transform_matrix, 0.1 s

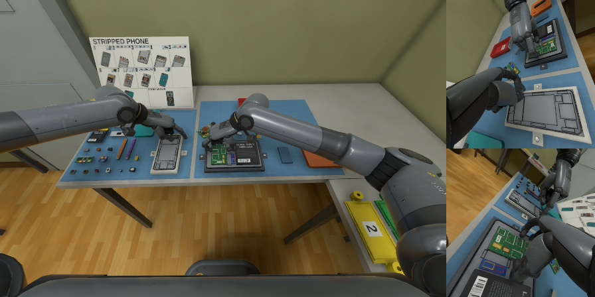R 525 10 827, -1 1 -100, 13 99 1, 32, tips 17 14 109, 27 81 112, 6 45 64, -14 43 57. L 542 202 861, -3 5 -100, -53 85 6, 0, tips 35 -77 95, 30 -110 121, 6 -40 65, -13 -38 59. Base. Head 0 52. Camera 126 0 1337, 62 0 -78, -1 -100 0
right matrix: -0.991 0.133 -0.012 0.525 0.133 0.991 0.007 0.010 0.013 0.006 -1.000 0.827; gripper: 0.032; thumb: 0.017 0.014 0.109; index: 0.027 0.081 0.112; middle: 0.006 0.045 0.064; ring: -0.014 0.043 0.057
left matrix: -0.847 -0.531 -0.033 0.542 -0.532 0.845 0.051 0.202 0.001 0.061 -0.998 0.861; gripper: 0.000; thumb: 0.035 -0.077 0.095; index: 0.030 -0.110 0.121; middle: 0.006 -0.040 0.065; ring: -0.013 -0.038 0.059
base: 0.000 0.000 0.000
head: -0.005 0.900

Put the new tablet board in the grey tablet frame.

right matrix: -0.987 0.158 -0.012 0.535 0.158 0.987 0.007 -0.010 0.013 0.005 -1.000 0.838; gripper: 0.025; thumb: 0.018 0.019 0.108; index: 0.026 0.074 0.110; middle: 0.006 0.044 0.073; ring: -0.014 0.040 0.065
left thumb: 0.036 -0.077 0.095; ring: -0.013 -0.038 0.060
head: -0.006 0.897
